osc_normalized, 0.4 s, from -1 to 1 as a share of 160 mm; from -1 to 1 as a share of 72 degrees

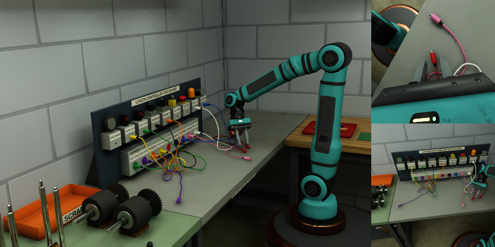R 414 93 47, -41 29 -87, 58 82 0, 32. Camera -695 1761 668, 64 -72 -25, -75 -65 -5

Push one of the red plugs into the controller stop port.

[-0.027, 0.016, -0.018, 0.000, 0.001, 0.014, 0.64]
